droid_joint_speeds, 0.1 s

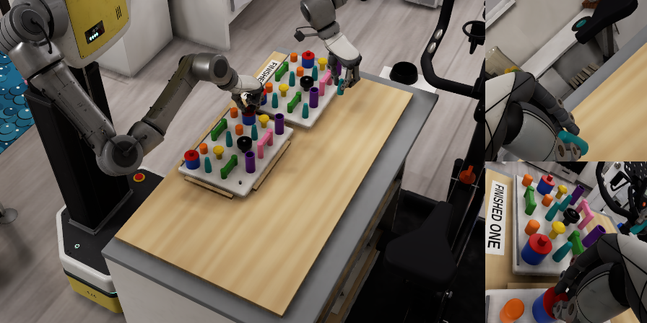R joints 41 13 -65 111 25 -76 32, 489 145 910, 0 0 -100, 56 83 0, 6, tips 17 40 134, 25 64 134, 7 60 135, -11 46 60. L joints 74 65 -86 81 -105 38 -147, 720 292 982, 0 0 -100, -98 17 0, 9, tips 16 -36 135, 25 -60 136, 7 -61 135, -11 -47 60. Torso joints 804. Base. Camera 1244 -1077 2190, -37 58 -72, 87 50 -5

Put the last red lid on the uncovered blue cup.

[0.01, -0.01, 0.00, 0.00, 0.01, -0.01, 0.00, 1.00, 0.005, -0.044, 0.013, 0.000, 0.000, 0.000, 0.003, 0.034, 0.018, 0.000, 0.000, 0.000, 0.00, 0.00, 0.00, 0.00, 0.00, 0.00, 0.00, 1.00, 0.000, 0.000, 0.000, 0.000, 0.000, 0.000, 0.000, 0.000, 0.000, 0.000, 0.000, 0.000, -0.001, 0.000, 0.000, 0.00]
